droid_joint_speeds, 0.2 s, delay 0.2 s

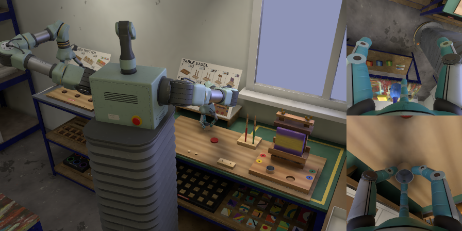R joints 64 28 -84 67 -136 90 99, 569 -204 53, 0 0 -100, -10 99 0, 35, tips 0 -25 146, 23 13 146, -21 12 146. L joints 38 113 -19 126 -102 117 -75, 243 461 440, 0 0 -100, 48 -88 0, 142, tips 0 82 147, 71 -41 147, -71 -41 147. Torso joints 469. Base. Camera -1136 -600 1131, 81 29 -50, 32 -95 -3

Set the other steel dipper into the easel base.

[0.07, 0.02, -0.01, 0.07, 0.01, 0.08, 0.01, 0.86, 0.000, 0.000, 0.000, -0.006, -0.005, -0.005, 0.005, -0.001, 0.000, 0.00, 0.00, 0.00, 0.00, 0.00, 0.00, 0.00, 0.00, 0.000, 0.000, 0.000, 0.000, 0.000, 0.000, 0.000, 0.000, 0.000, 0.000, 0.000, 0.000, 0.00]
